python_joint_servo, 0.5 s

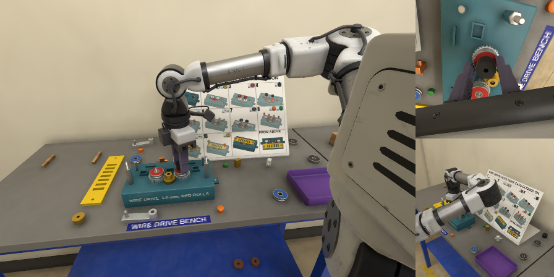R joints 31 111 -90 119 -72 80 152, 604 210 89, 1 0 -100, -91 -42 -1, 34. Torso joints 605. Base. Camera 143 184 412, 88 -9 -47, -11 -99 -1
arm.servo_j([0.540, 1.938, -1.572, 2.075, -1.255, 1.398, 2.649])
arm.gripper.move(0.034)
torso.move(0.605)
base.move(0.000, 0.000, 0.000)

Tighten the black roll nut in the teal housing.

arm.servo_j([0.534, 1.827, -1.509, 2.074, -1.321, 1.505, 1.618])
